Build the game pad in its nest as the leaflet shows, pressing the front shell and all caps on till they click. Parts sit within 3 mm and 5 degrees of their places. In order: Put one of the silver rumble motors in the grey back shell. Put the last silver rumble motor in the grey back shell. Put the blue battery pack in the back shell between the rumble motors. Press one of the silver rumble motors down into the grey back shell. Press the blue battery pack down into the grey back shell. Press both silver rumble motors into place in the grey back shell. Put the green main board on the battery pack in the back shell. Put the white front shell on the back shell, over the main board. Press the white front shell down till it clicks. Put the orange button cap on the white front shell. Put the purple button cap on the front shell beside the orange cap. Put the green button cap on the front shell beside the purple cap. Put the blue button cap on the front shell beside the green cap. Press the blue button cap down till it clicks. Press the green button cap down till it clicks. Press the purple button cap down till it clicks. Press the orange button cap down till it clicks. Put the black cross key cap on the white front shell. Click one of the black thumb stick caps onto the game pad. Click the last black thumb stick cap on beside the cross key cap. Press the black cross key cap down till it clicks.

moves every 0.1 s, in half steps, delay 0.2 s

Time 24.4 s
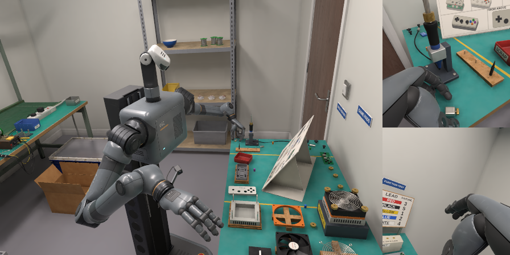C526 R496641384557574465537438431096t517487622i529606623m506607625r482607621e393673442 L561725656475588460406489533020t517480623i526430624m506456575r487459567e482657641

L495512503i501495501
L491508505
L490502508
Li500496501
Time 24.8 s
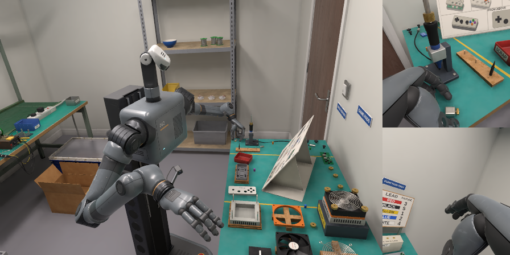C526 R496641384557574465537438431096t517487622i529606623m506607625r482607621e393674442 L560725656475588460406489533021t517480623i526428625m506456575r487459567e482657641

hold
Li500500501
L498504501
Li500501500
Lt500498500i500505499
Lt499495500i499509499
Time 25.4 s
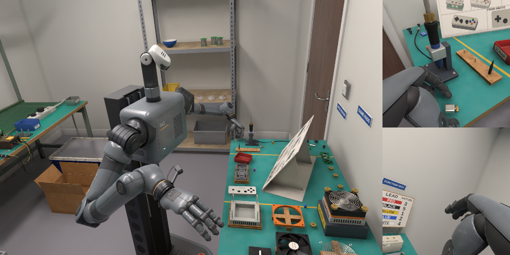C526 R497641384557574465537438431096t517487622i529606623m506607625r482607621e393674442 L560725657475588460406488533022t517480623i526426626m506456575r487459567e481656641

Li499508499
Lt500496500i500507499
Lt500496500i499506500
hold
Lt500496500i499505500
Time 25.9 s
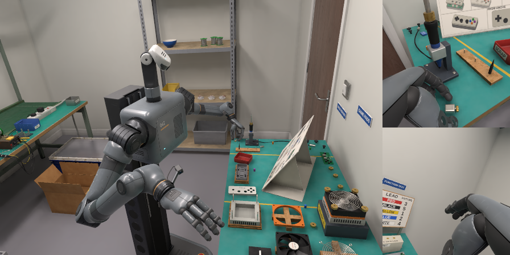C526 R497641384557574465537438431096t517487622i529606623m506607625r482607621e393674442 L560725657475588460406488533014t517475623i525433625m506456575r487459567e481656641

Lt500496500i499507499
Lt500496500i499507499
Lt500496500i499506500
Lt500496500i499505500
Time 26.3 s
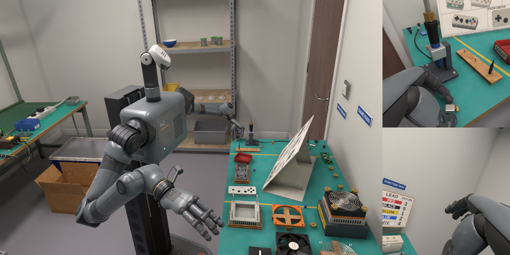C526 R497641384557574465537438431096t517487622i529606623m506607625r482607621e393674442 L559725657475588460406488533005t517470624i525440625m506456575r487459567e481656641

Lt500499500i500501500
Lt501496499i500505498m500500499r500500499
Lt501492497i499508496m500501497r500500497
L498498501t501490497i499511496
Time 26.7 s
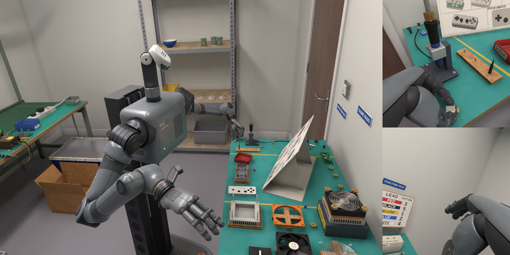C526 R497641384557574465537438431096t517487622i529606623m506607625r482607621e393674442 L559725657474588460406488533003t517468624i524442625m506456575r487459567e481656641

L500482500t501492498i499508497m500500497r500500497
L501464502t501496499i499504499m500500497r500500497
L501458502t502497499i500503499m500500497r500500497
L500462500m500500497r500500497
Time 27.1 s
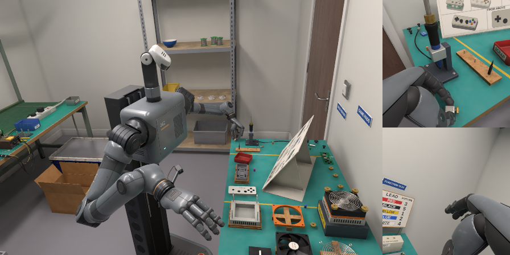C526 R497640384557574464537438431096t517487622i529606623m506607625r482607621e393674442 L559721657474588461406487533002t516468623i524443625m506457572r487459563e480654642

L500476500m500500497r500499498
Lm500499498
hold
hold
